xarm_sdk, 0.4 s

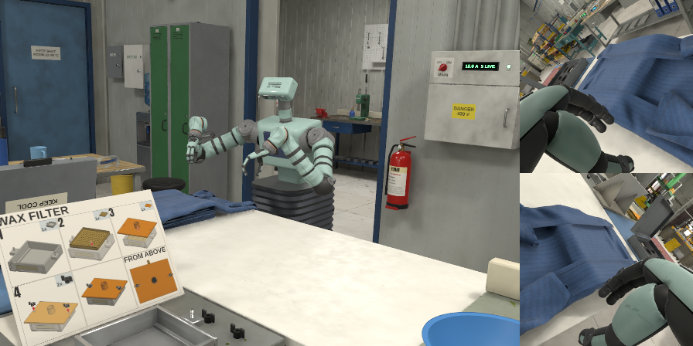R 529 -183 976, 9 10 -99, 87 47 13, 40, tips 12 13 104, 18 65 105, 4 66 105. L 527 194 976, 9 -10 -99, -88 46 -13, 40, tips 12 -13 104, 18 -65 105, 3 -65 106. Base. Camera 2064 1620 1386, -73 -66 -19, -67 74 3
right.set_servo_cartesian([528.7, -183.4, 975.9, 172.7, -2.4, 118.6])
right.set_gripper_position(421)
right.move_thumb(12.2, 13.1, 104.5)
right.move_index(17.8, 65.2, 105.4)
right.move_middle(3.9, 65.9, 105.1)
left.set_servo_cartesian([527.0, 193.9, 975.6, -172.6, -2.7, -117.9])
left.set_gripper_position(420)
left.move_thumb(12.4, -13.0, 104.4)
left.move_index(17.9, -65.3, 105.3)
left.move_middle(3.4, -65.4, 105.5)
base.move(0.0, 0.0, 0.0)

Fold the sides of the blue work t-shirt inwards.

right.set_servo_cartesian([549.8, -181.9, 948.4, 167.1, -0.8, 132.7])
right.move_thumb(12.4, 12.8, 104.5)
right.move_index(17.7, 64.6, 105.4)
left.set_servo_cartesian([547.0, 195.4, 948.3, -166.9, -0.8, -131.3])
left.move_thumb(12.5, -12.7, 104.4)
left.move_index(17.8, -65.0, 105.3)
left.move_middle(3.4, -64.8, 105.5)
